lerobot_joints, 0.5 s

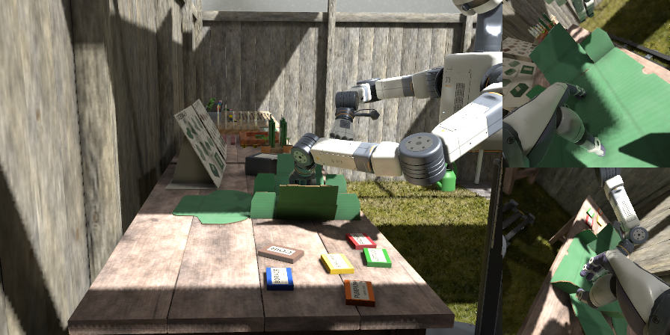R joints 75 63 -86 127 83 -46 -24, 429 -134 124, 20 1 -98, 14 99 4, 24, tips 15 27 124, 24 67 126, 6 67 125, -10 40 66, -21 39 59. L joints 59 21 -69 72 91 -64 -56, 562 1 14, 1 -3 -100, 8 100 -3, 96, tips 16 14 123, 23 -106 124, 7 -105 124, -10 -40 66, -21 -39 60. Torso joints 660. Base. Camera 789 1378 428, -4 -98 -21, -100 4 0
{"right_j1.pos": 74.6, "right_j2.pos": 63.1, "right_j3.pos": -86.0, "right_j4.pos": 126.8, "right_j5.pos": 82.8, "right_j6.pos": -46.1, "right_j7.pos": -23.6, "right_grip.pos": 26, "right_thumb_x.pos": 15.0, "right_thumb_y.pos": 27.2, "right_thumb_z.pos": 124.5, "right_index_x.pos": 23.7, "right_index_y.pos": 66.6, "right_index_z.pos": 125.7, "right_middle_x.pos": 6.0, "right_middle_y.pos": 66.8, "right_middle_z.pos": 125.4, "right_ring_x.pos": -9.6, "right_ring_y.pos": 40.4, "right_ring_z.pos": 66.1, "right_little_x.pos": -21.4, "right_little_y.pos": 39.1, "right_little_z.pos": 59.4, "left_j1.pos": 59.1, "left_j2.pos": 20.8, "left_j3.pos": -69.0, "left_j4.pos": 72.2, "left_j5.pos": 90.9, "left_j6.pos": -64.1, "left_j7.pos": -56.0, "left_grip.pos": 100, "left_thumb_x.pos": 15.6, "left_thumb_y.pos": 13.7, "left_thumb_z.pos": 122.5, "left_index_x.pos": 23.4, "left_index_y.pos": -105.9, "left_index_z.pos": 124.1, "left_middle_x.pos": 7.3, "left_middle_y.pos": -104.9, "left_middle_z.pos": 124.2, "left_ring_x.pos": -9.6, "left_ring_y.pos": -39.7, "left_ring_z.pos": 66.2, "left_little_x.pos": -21.2, "left_little_y.pos": -39.4, "left_little_z.pos": 59.5, "t1.pos": 660.0, "forward.pos": 0.0, "left.pos": 0.0, "turn_left.pos": 0.0}

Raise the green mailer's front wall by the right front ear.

{"right_j1.pos": 73.9, "right_j2.pos": 60.9, "right_j3.pos": -87.1, "right_j4.pos": 125.7, "right_j5.pos": 81.2, "right_j6.pos": -47.1, "right_j7.pos": -26.0, "right_grip.pos": 25, "right_thumb_x.pos": 15.1, "right_thumb_y.pos": 27.2, "right_thumb_z.pos": 124.2, "right_index_x.pos": 23.7, "right_index_y.pos": 66.2, "right_index_z.pos": 125.3, "right_middle_x.pos": 6.0, "right_middle_y.pos": 66.8, "right_middle_z.pos": 125.9, "right_ring_x.pos": -10.5, "right_ring_y.pos": 40.5, "right_ring_z.pos": 65.8, "right_little_x.pos": -21.1, "right_little_y.pos": 38.8, "right_little_z.pos": 60.2, "left_j1.pos": 58.9, "left_j2.pos": 19.6, "left_j3.pos": -70.2, "left_j4.pos": 69.9, "left_j5.pos": 90.0, "left_j6.pos": -64.5, "left_j7.pos": -56.3, "left_grip.pos": 100, "left_thumb_x.pos": 14.6, "left_thumb_y.pos": 10.8, "left_thumb_z.pos": 123.5, "left_index_x.pos": 23.3, "left_index_y.pos": -105.0, "left_index_z.pos": 124.3, "left_middle_x.pos": 5.1, "left_middle_y.pos": -108.9, "left_middle_z.pos": 127.4, "left_ring_x.pos": -9.6, "left_ring_y.pos": -39.7, "left_ring_z.pos": 66.2, "left_little_x.pos": -21.0, "left_little_y.pos": -39.5, "left_little_z.pos": 59.6, "t1.pos": 658.8, "forward.pos": 0.0, "left.pos": 0.0, "turn_left.pos": 0.0}
